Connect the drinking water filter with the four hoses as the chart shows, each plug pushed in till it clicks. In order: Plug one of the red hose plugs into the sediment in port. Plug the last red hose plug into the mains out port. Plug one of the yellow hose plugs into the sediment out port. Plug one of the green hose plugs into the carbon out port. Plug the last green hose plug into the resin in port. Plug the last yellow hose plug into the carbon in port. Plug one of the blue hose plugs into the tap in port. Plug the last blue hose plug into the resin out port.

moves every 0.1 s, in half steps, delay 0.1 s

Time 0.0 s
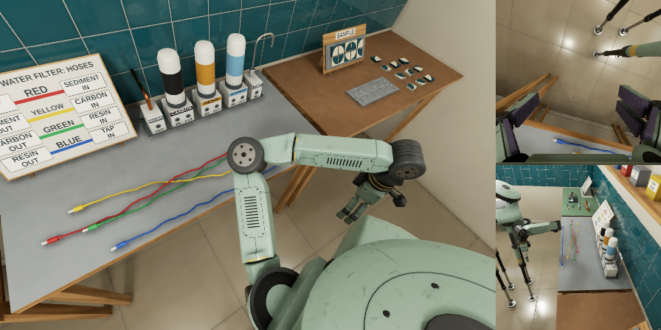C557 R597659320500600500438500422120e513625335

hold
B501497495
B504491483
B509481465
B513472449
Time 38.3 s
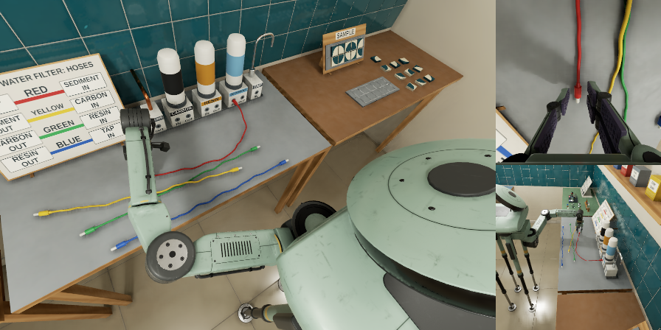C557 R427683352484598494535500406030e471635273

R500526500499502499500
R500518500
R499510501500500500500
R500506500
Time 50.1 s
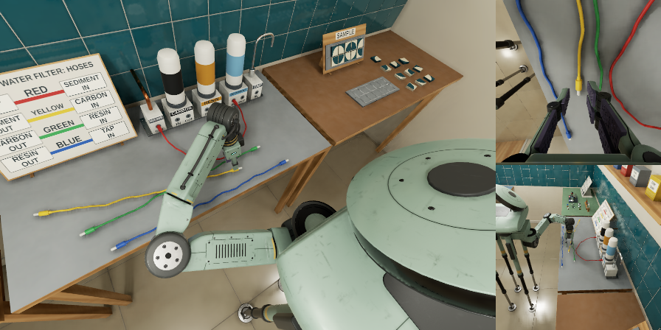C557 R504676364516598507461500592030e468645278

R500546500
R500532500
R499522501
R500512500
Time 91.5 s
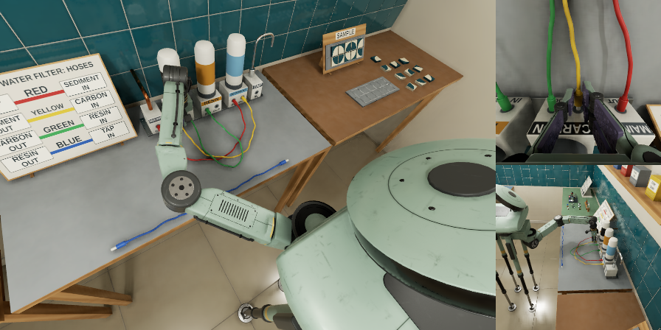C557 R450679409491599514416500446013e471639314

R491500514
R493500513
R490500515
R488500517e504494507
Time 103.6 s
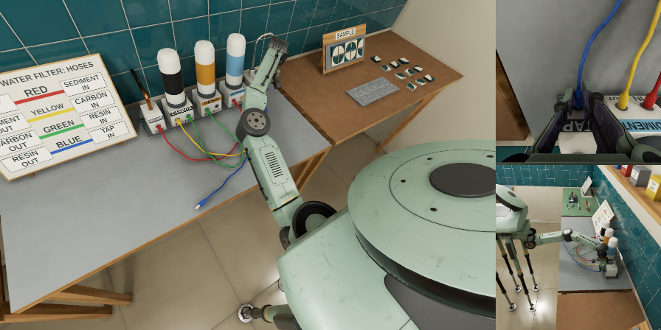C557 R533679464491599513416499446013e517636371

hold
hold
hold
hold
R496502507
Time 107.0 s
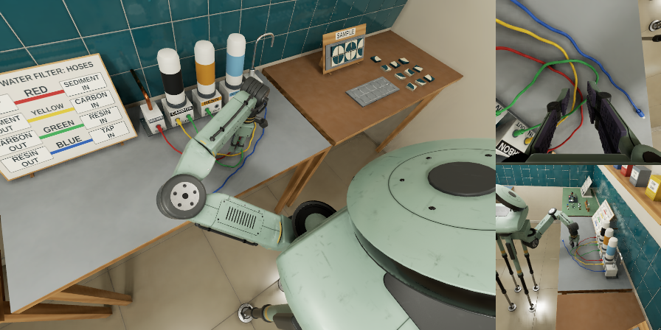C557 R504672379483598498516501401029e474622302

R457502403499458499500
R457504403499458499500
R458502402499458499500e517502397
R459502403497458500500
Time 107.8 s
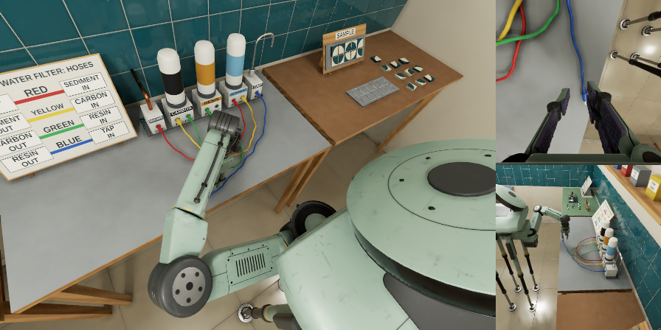C557 R487673340487599490567501426029e481622260

R480500456497480500500
R489502477
hold
R500500500500500500500
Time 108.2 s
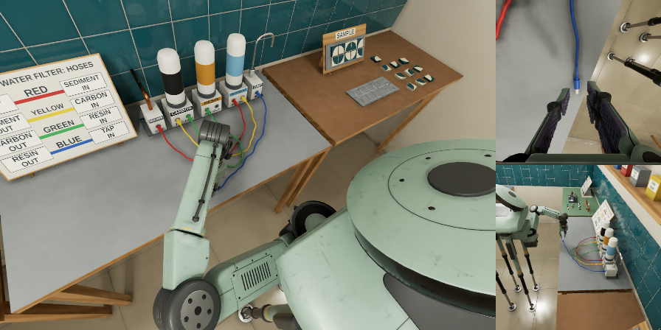C557 R483673333489599487575500434029e485623251

hold
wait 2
R497514500
R497528500
R496544501499498501500
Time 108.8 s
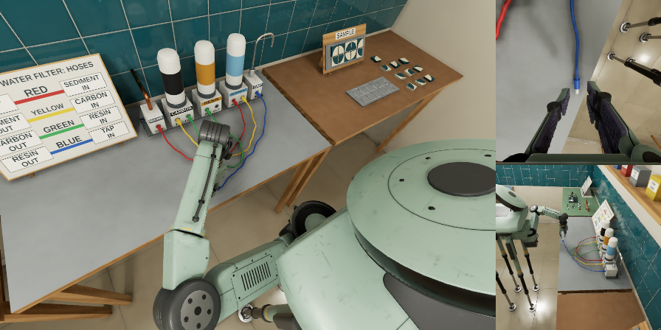C557 R483673333489599488575500434029e485623251

R496552501
R497552500
R497546500
R499532501
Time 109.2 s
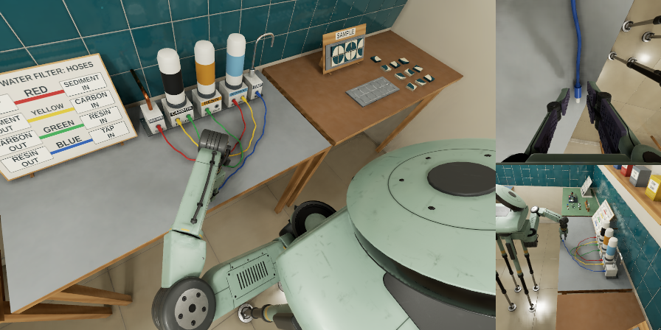C557 R482682333488598486576500434029e483627251

R500520500
R500512500
hold
hold
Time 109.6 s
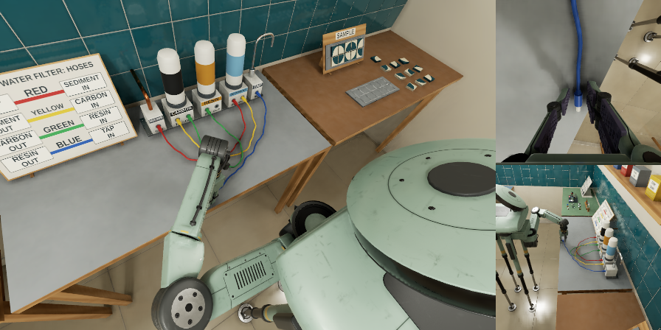C557 R482688333488598487575500434029e482629251

R500506500500498500470
hold
hold
hold
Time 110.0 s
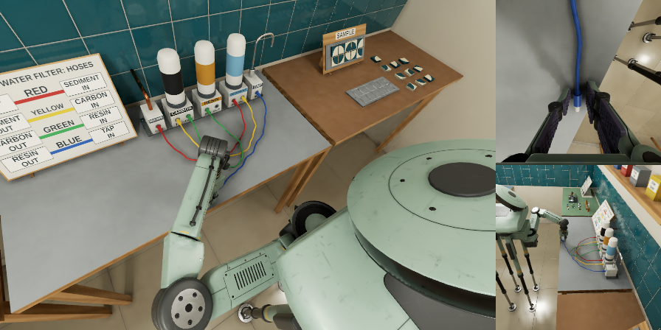C557 R482688332489598486576499435024e482630251

hold
hold
hold
hold
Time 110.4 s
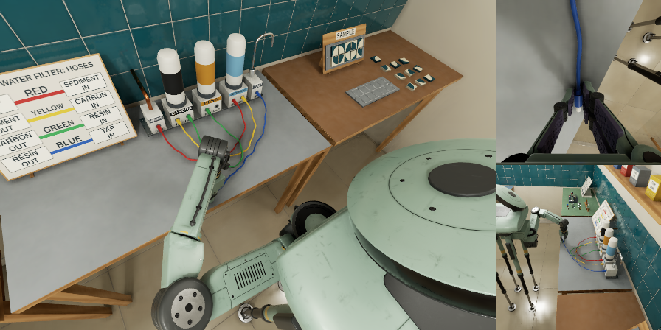C557 R482689333489598486576499435014e482630251

hold
hold
R497484500
R497462500501502501500e510480499
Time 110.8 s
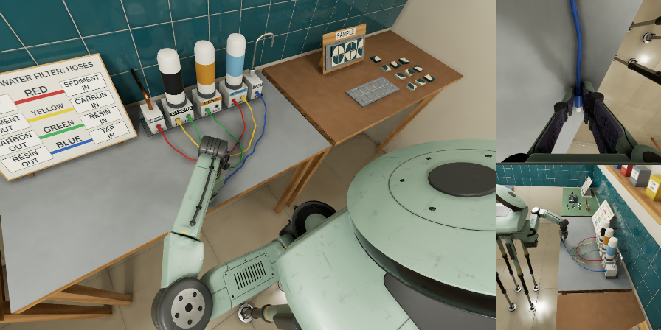C557 R482689333489598486576499435013e482630251

R499442501500514500500e511476497
R501434501500526500500
R500426506500534500500
R500424511500536500500
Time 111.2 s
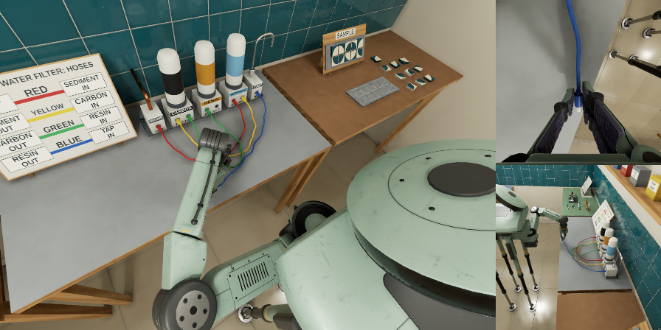C557 R482679333487598488570500428013e484626250

R504428527499538499500
R508436543497540500500
R509452561499540501500
R511470572500540500500e478482566
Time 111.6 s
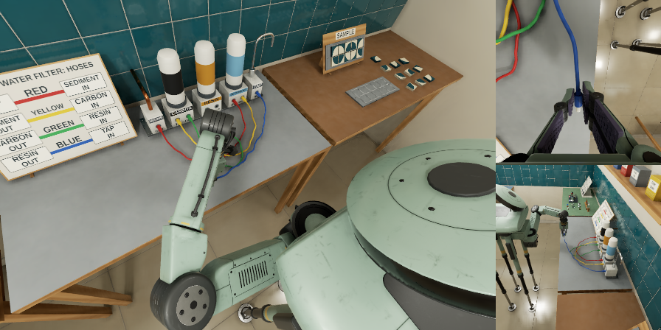C557 R483664338485598492548500412013e482623255

R513486579500540500500
R513496582500540500500
R513502582501540501500
R513504582503540500500
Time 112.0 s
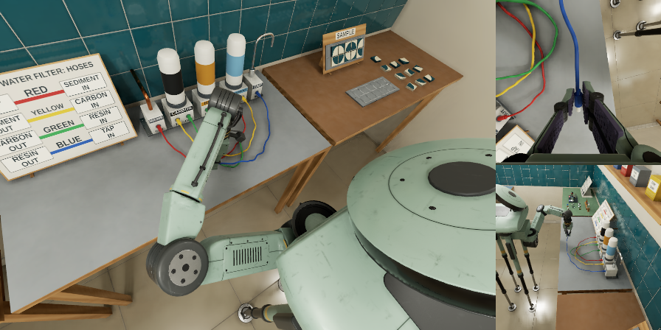C557 R485660353483598495522499402013e477621270

R514504584503540500500
R513504582500540500500
R514502584500540500500e493504573
R513502582501540499500e496504571
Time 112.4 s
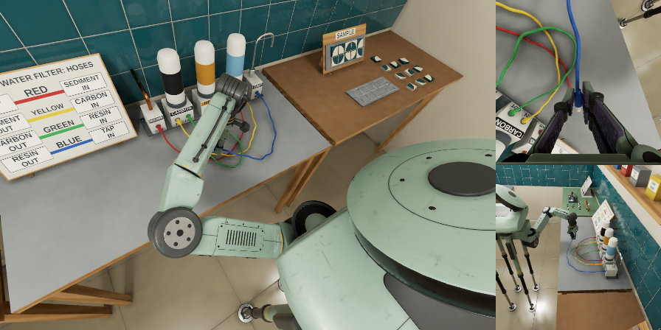C557 R488660370482598500494499400013e474622286

R513502582503540500500
R513502582501538501500
R514504584501540501500
R513504582501540501500
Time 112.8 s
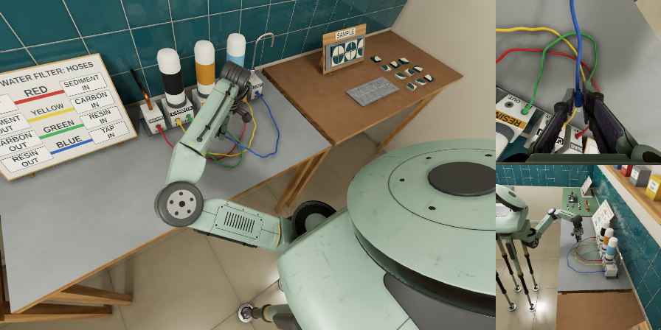C557 R491661387484599505466499406013e473624301

R513502582503540500500
R513502582501540499500e513508565
R513508582501540499500
R510512579501540501500
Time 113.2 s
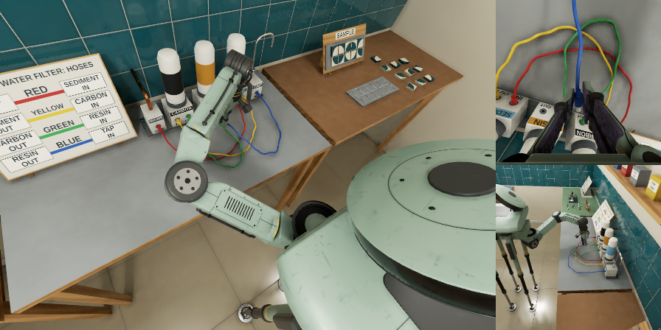C557 R494661402486599509444500417013e475626316

R506522578501540501500
R501534574501538501500
R492552561503528500500e504532535
R485564545503520500500e498534524
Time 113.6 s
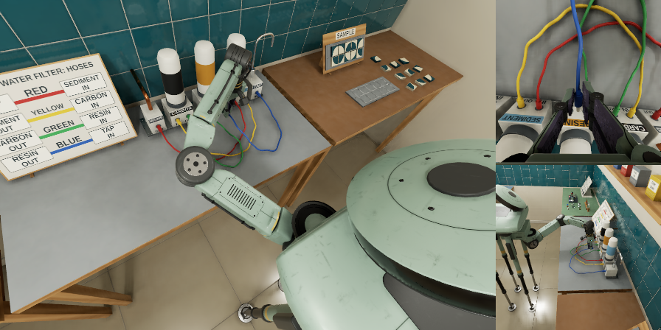C557 R496666420489599513421499438013e478631329

R481560535e497532517
R481550529e500528517
R484532521500500500500e503516514
R488514514
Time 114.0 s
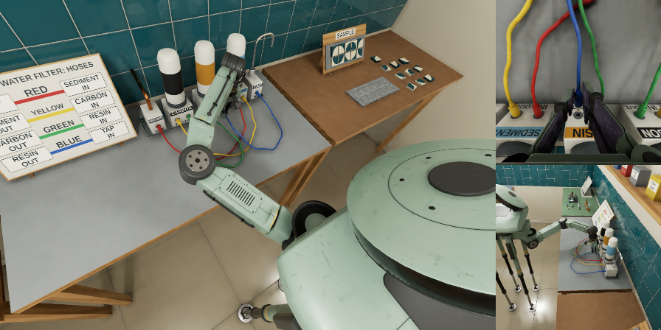C557 R492677428491598514416500446013e478637333

R493504507
hold
R500500500
hold
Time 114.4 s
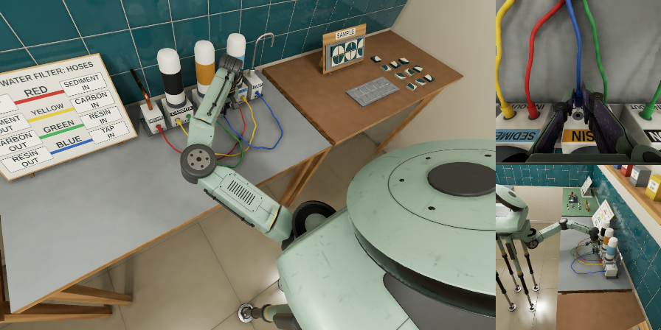C557 R491679430490598514416500446013e479638335

hold
R499500501
R497498506
R496498510
R494500511
R494500511
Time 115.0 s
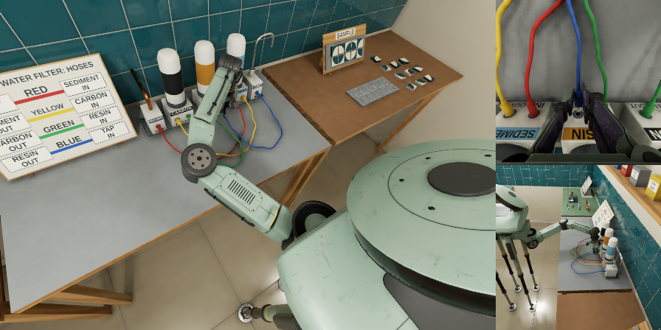C557 R490679431491599514416500446013e479638336

R493500510
R493500510
R493500510
R494500511
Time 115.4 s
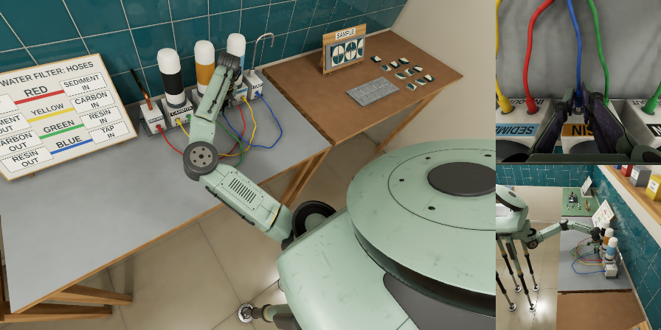C557 R489679433491599514416500446013e480638337

R494500511
R491500514
R493500513
R491500514
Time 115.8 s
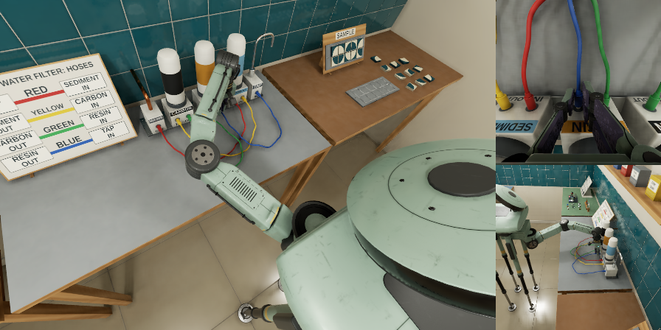C557 R488679435491599514416500446013e481638339

R490500515
R488502517
R490502515
R491500514
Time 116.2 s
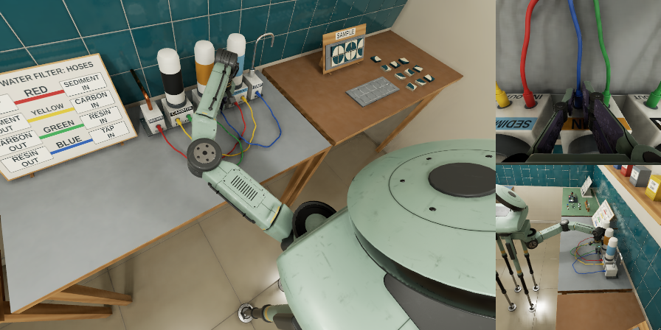C557 R487679436491599513416500446013e482639341

hold
hold
hold
R496500507
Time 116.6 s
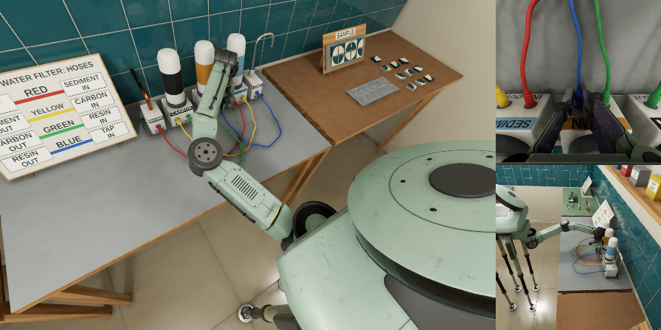C557 R487679436492599512416499446013e483639341

R500500500506500503516
hold
R501500499
hold
